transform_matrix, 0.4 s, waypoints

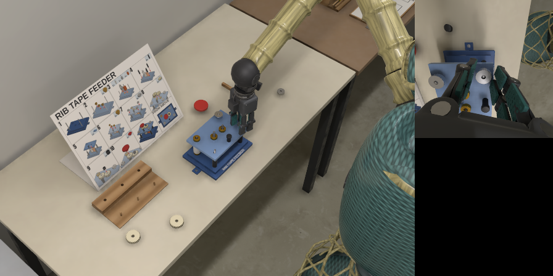R 581 -97 120, 0 0 -100, -86 51 0, 36. Base. Camera 154 985 1486, 28 -56 -78, -89 -46 0
matrix: -0.505 -0.863 -0.001 0.581 -0.863 0.505 -0.001 -0.097 0.001 0.000 -1.000 0.120; gripper: 0.036
base: 0.000 0.000 0.000

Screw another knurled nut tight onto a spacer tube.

matrix: 0.322 -0.947 -0.001 0.581 -0.947 -0.322 -0.001 -0.097 0.001 0.002 -1.000 0.120
